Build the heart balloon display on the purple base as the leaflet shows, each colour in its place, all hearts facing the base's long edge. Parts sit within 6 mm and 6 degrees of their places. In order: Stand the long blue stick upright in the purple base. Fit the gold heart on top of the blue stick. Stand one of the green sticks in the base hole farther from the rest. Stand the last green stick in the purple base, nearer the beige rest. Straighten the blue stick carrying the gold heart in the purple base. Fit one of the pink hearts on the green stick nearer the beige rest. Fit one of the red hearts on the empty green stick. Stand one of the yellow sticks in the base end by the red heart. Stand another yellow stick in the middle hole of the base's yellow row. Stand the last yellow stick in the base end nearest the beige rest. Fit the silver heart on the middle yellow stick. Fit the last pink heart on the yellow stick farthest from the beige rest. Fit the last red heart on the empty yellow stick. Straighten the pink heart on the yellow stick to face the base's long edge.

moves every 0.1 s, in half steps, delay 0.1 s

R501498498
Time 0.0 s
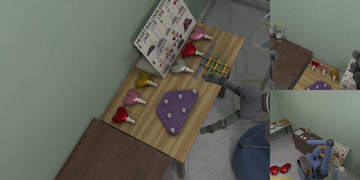C563 R525743353409537520515483597152t500408677i515590678m485590678e631668428

R501496498
R501492498e499494502
R502486497e498486499
R502478497e498478499
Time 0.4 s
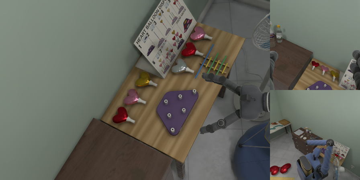C563 R525741353409537520515483597152t500408677i515590678m485590678e631667428

R500472496e497474501
R499466497e499466502
R501460498e499460502
R501454498e501456503
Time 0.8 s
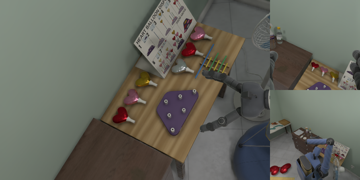C563 R525735353409537520515483597152t500408677i515590678m485590678e631660428

R502448497e502456504
R502444497e502456504
R501448498e502456504
R501454498e499458502
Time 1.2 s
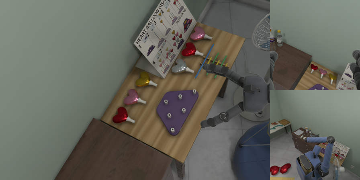C563 R525724353409537520515483597152t500408677i515590678m485590678e631650429

R501458498e497458501
R502458497e497456501
R502454497e500456500
R500454496e500458500
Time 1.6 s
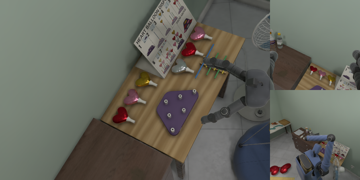C563 R525715353409537520515483597152t500408677i515590678m485590678e631641429

R501458498e499458502
R501456498e499458502
R501456498e499458502
R502458497e498458499
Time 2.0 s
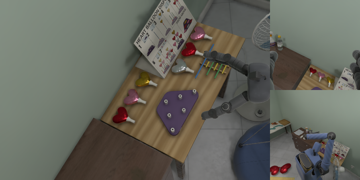C563 R525706353409537520515483597152t500408677i515590678m485590678e631633429

R502456497e500456500
R500454496e499456502
R499452497e499456502
R501454498e499456502
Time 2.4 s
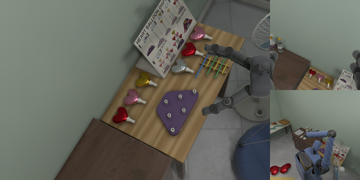C563 R525697353409537520515483597152t500408677i515590678m485590678e631623429

R502456497e499456502
R502454497e499458502
R502454497e499458502
R501456498e499458502
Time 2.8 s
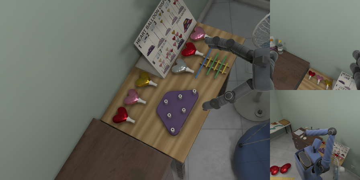C563 R525687353409537520515483597152t500408677i515590678m485590678e631614429

R501458498e497458501
R500456496e499458502
R500456496e500458500
R502458497e500458500
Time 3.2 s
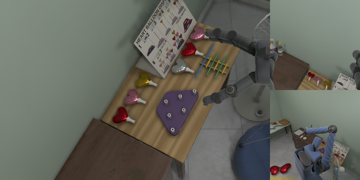C563 R525679353409537520515483597152t500408677i515590678m485590678e631605429

R502456497e499458502
R502456497e499458502
R501456498e499458502
R501456498e499458502
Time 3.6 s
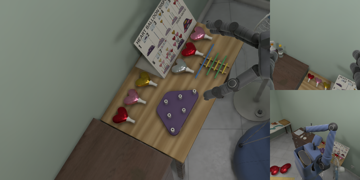C563 R525670353409537520515483597152t500408677i515590678m485590678e631596429

R502456497e499458502
R502458497e497458501
R502456497e497456501
R500454496e499456502
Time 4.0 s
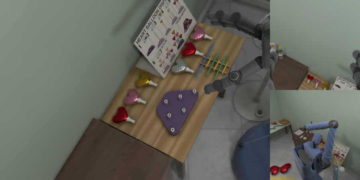C563 R525661353409537520515483597152t500408677i515590678m485590678e631587429

R500454496e500458500
R501456498e500458500
R501456498e499456502
R502456497e499456502
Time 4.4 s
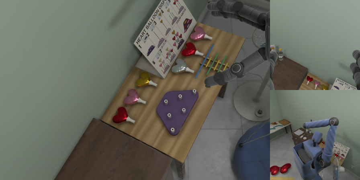C563 R525652353409537521515483597152t500408677i515590678m485590678e631578429

R502460497e497458501
R502464497e496460500
R500472496e494464499
R500478496e497474498
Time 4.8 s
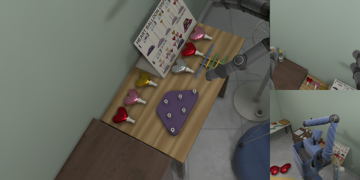C563 R525645353409537520515483597152t500408677i515590678m485590678e631570428

R502486497e499486502
R501490498
R501494498
hold
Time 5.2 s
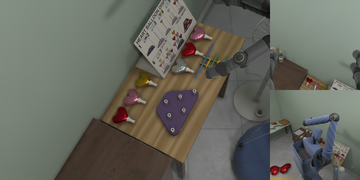C563 R525643353409537520515483597152t500408677i515590678m485590678e631568428

hold
hold
R502490497e500492500
R502474497e500476500
R502458497e499462502
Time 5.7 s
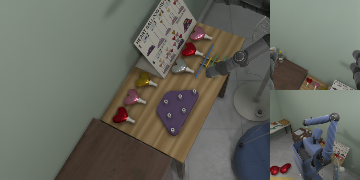C563 R525641353409537521515483597152t500408677i515590678m485590678e631566428

R502452497e501456503
R502452497e501456503
R502460497e497458501
R500478496e496474500
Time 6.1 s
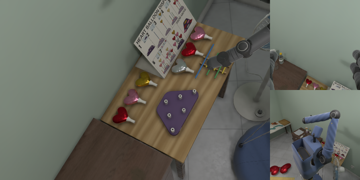C563 R525631353409537520515483597152t500408677i515590678m485590678e631557428

hold
hold
R501496498
hold
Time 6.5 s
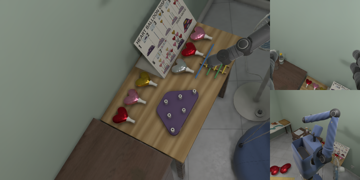C563 R525631353409537520515483597152t500408677i515590678m485590678e631556428

hold
B499502501
B496508502
B492516505
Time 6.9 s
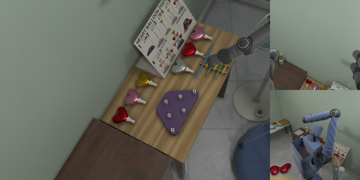C563 R525631352409537520515483597152t500408677i515590678m485590678e630556427

B488524507
B485531509
B482538511
B478545513
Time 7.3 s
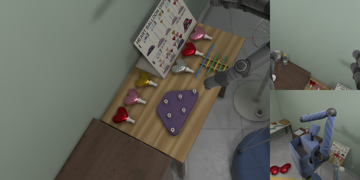C563 R520631335409537518512483598152t500408677i515590678m485590678e623556412

B475551515
B473555517
B471559518
B469563518
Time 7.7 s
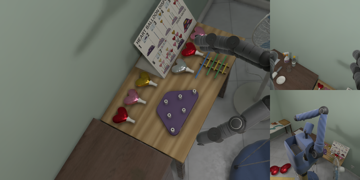C563 R513631305408537514508483598152t500408677i515590678m485590678e613556388

B468565519
B467566520
B467566520
B467566519
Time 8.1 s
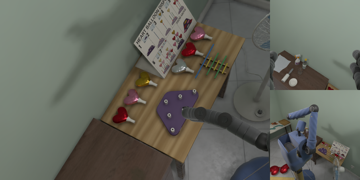C563 R506631268407537508502483599152t500408677i515590678m485590678e602556357

B468564519
B469561518
B471558517
B473554516
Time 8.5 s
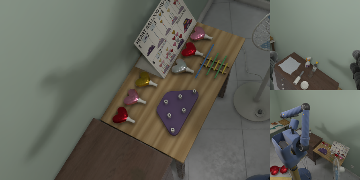C563 R502630237407537504497484599152t500408677i515590678m485590678e593556327

B477548514
B480542512
B483536511
B486529509
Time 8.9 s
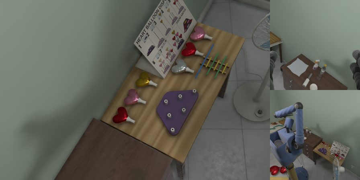C563 R501631208407537500494483598152t500408677i515590678m485590678e588555303

B490520506
B494512503
hold
hold
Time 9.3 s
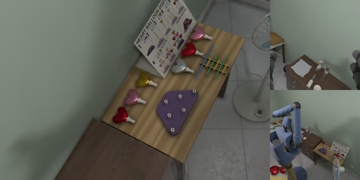C563 R500630202407537499492483598152t500408677i515590678m485590678e586555297

hold
hold
hold
hold
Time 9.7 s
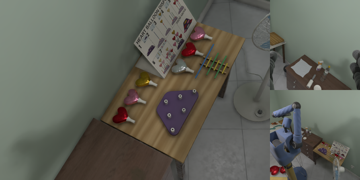C563 R500631202407537499492483598152t500408677i515590678m485590678e586556296

hold
hold
R502500497496502500500t500501500i500499500m500499500e504498525
R502500497468512500500t500509500i500491500m500491500e543482518
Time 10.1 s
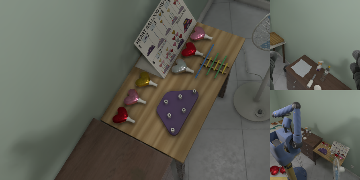C563 R500631202407537499493484598152t500408677i515590678m485590678e587555296

R500498500436522499500t500512500i500488500m500488500e542482531
R501494519418520494500t500511500i500489500m500489500
R494492543417508488500t500509499i500490499m500490499
R482490562428496484500t500507500i500489500m500489500
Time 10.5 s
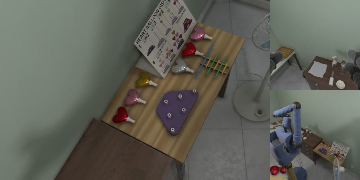C563 R500629205408538491505535593132t500422677i515576679m485576679e588555309

R482490566443488483500t500506500i500489500m500489500e447564721
R489488558453484482500t500506500i500489500m500489500
R495486553458482480500t500507500i500489500m500489500
R492486553464480479500t500507500i500489500m500489500
